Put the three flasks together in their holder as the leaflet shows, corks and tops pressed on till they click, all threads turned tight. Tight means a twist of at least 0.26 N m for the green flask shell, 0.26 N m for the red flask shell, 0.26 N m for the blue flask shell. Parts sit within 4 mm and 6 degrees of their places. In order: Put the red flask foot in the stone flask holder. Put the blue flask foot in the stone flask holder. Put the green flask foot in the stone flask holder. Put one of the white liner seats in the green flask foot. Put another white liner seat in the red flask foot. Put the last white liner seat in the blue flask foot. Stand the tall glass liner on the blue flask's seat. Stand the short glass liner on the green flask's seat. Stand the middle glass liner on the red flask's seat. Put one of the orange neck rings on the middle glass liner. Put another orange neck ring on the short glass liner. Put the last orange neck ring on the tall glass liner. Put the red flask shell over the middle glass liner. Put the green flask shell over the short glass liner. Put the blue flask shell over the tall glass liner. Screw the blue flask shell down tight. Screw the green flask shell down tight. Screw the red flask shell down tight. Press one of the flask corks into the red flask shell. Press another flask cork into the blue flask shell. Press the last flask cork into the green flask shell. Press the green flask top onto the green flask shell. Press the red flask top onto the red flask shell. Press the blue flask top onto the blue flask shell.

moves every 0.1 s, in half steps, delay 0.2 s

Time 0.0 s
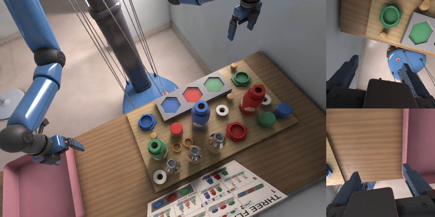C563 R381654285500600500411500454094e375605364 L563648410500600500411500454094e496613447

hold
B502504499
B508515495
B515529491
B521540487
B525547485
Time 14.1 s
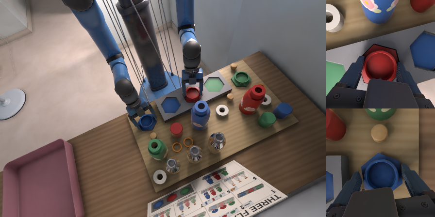C563 R446698331521592467415500447089e405672420 L506693362498592461400500505071e506672458

hold
hold
hold
R500500500
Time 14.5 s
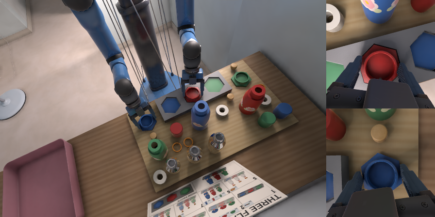C563 R446698331521592467415500447084e404672420 L506693362498592461400500505079e506672458

hold
R502490501 L499490502
R503470503500502500500 L499474502
R518450507500506500500 L507464501500498500500
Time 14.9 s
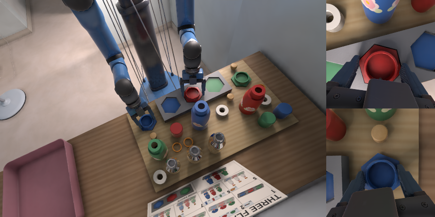C563 R446698331521592467415500447071e405672420 L506693363498592461400500505090e506672458

R540438517500510500500 L521466506500494500500
R566444536502512501500 L544468515500492500500
R591466553500510500500 L574470523500490500500
R599490562500508500500 L597476530500490500500
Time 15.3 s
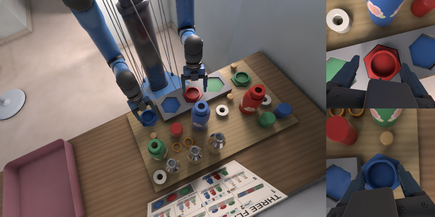C563 R452687334519592466412500452071e406672416 L509686364499592461400500502090e506672456

R595508561500508500500 L610484535500490500500
R576516549501506498500 L616492537500488500500
R553514533501504498500 L619500534501488498500
R530508517 L617512533501490498500
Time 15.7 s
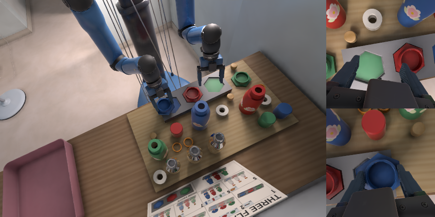C563 R471685345516592464409499458071e410672412 L528681369501592461400499495090e506672455

R511504506 L614524533501490498500
R502500501 L609532531501490498500
L597536527500490497500
L575534522500492497500
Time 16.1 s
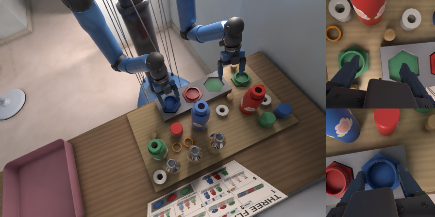C563 R478687350516592464409500459071e412672411 L556684378505592461401499486090e509672453

L550526515501494498500
L528516507500496500500
hold
hold
